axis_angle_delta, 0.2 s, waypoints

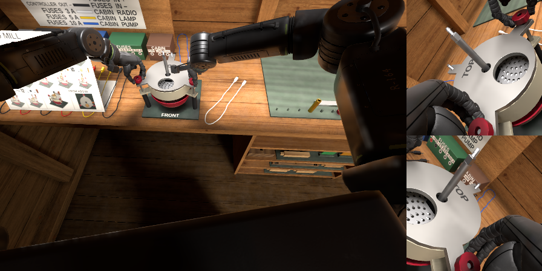R 611 -49 987, -1 1 -100, 100 7 -1, 20, tips 11 22 104, 20 56 106, 5 54 105, -8 34 50, -18 33 45. L 653 152 987, -1 3 -100, -68 73 3, 22, tips 14 -21 104, 20 -56 105, 5 -55 105, -8 -34 51, -18 -33 46. Base. Camera 122 -10 1443, 49 -7 -87, -15 -99 0

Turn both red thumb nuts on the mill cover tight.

right position: 0.1 0.1 0.1; rotation: -0.01 -0.02 -1.00 35.4; gripper: 0.6; thumb: 0.6 1.5 -0.4; index: -0.1 -0.8 -0.2; middle: 0.0 -0.6 -0.2; ring: 0.0 0.1 -0.2; little: 0.0 0.1 -0.1
left position: 0.1 -0.1 0.0; rotation: -0.04 -0.01 -1.00 37.2; gripper: 0.7; thumb: 0.0 -1.3 -0.4; index: -0.1 0.8 -0.2; middle: 0.0 0.7 -0.2; ring: 0.0 0.0 -0.2; little: 0.0 0.0 -0.2
base: 0.0 0.0 0.0
